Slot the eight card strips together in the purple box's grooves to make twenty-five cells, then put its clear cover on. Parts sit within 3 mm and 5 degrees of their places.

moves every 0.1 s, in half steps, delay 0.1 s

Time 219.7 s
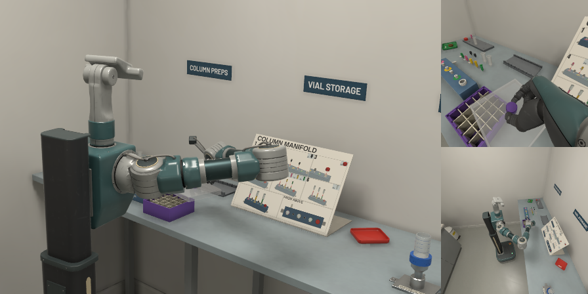C515 R471663731446583514526500597011t516529624i515564625m507545563r490543556l478542551e535608630

R399508530500474500500
R413518526502476500500
R444526517502484500500
R473528507500492500500
R490518499
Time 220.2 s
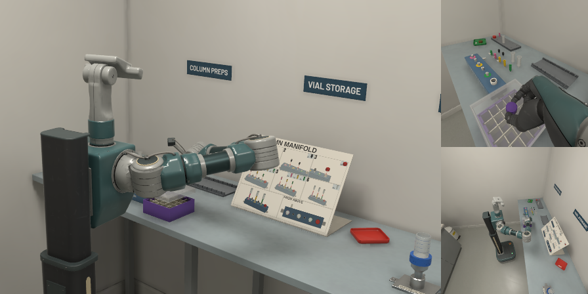C515 R455668736444583506511500599011t516529624i515564625m507545563r490543556l478542551e531609647

R496506498
hold
hold
R502506498
R507512495
R507512495
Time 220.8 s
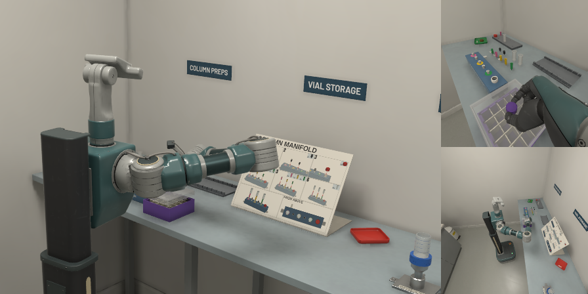C515 R456670736444583506511500599011t516529624i515564625m507545563r490543556l478542551e532611647

R502506496500498500500
R498508498
R496512500
R496518500
R498522498
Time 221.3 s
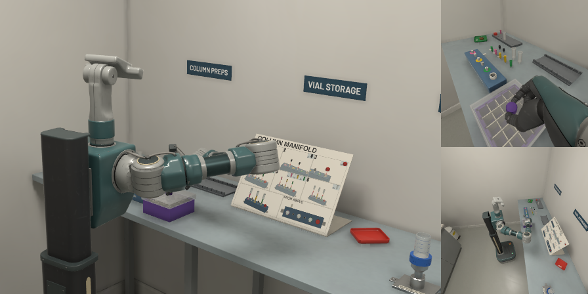C515 R457674735444583505510500600011t516529624i515564625m507545563r490543556l478542551e532613647

R498524498
R498530498e500516504
R496532498e497514508
R496530498
R496526498
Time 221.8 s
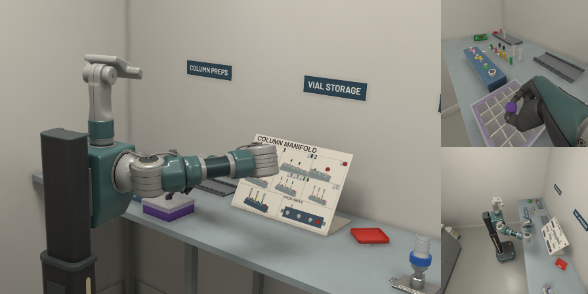C515 R457677735444582506509499600011t518528624i516563625m507545563r490543556l478542551e532615648

R496524498
R496514498
R496506498
R496504498
hold
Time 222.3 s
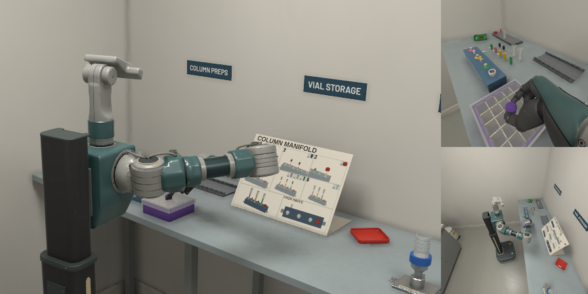C515 R457677735444583505510500600011t518528624i516563625m507545563r490543556l478542551e532614648

hold
R496502498t499506499i500494499
Rt501500500i500499500
R498502498t500499500i500501500
R498500498t501498500i501502500
R496494498t500498500i500502500
R496484498t500497500i500503500
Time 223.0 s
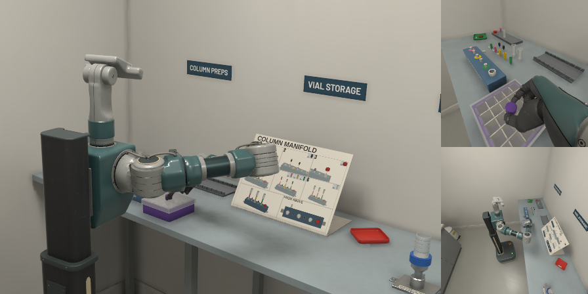C515 R457677735444583505510500600015t517526625i516566625m507545563r490543556l478542551e532614647

R496470498t499492500i499508500m500499504r500500503l500498502
R498458498t499488500i500514500m500498507r500499504l500499502
R509444495502500502500t498484500i499517500m500499508r500498507l501498505
R523434490501500506500t499486500i500515500m500500506l500500504e508466461
R544432484501500512500m500501504r499501503l500499502e514476439
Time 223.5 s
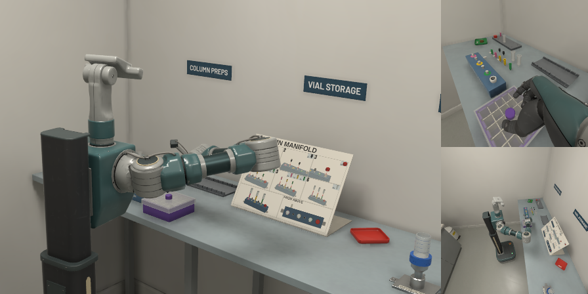C515 R459664734442581506510500600040t515509625i515585625m507543571r490541563l478540556e533607642

R560436478502500516500i500504500r500500502l500500502
R565440476502500518500m500500502r500500502
R557448477500500518500
R542462484501500512500r500499501l500500502
R525474488501498508500r500499501
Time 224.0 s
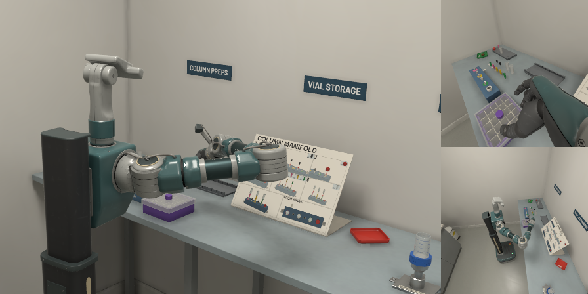C515 R475648728431572508510500599047t516504625i515589625m507543574r490540566l478540559e536610625

R511486495l501500501
R500496498500500502500l501499501
hold
hold
hold
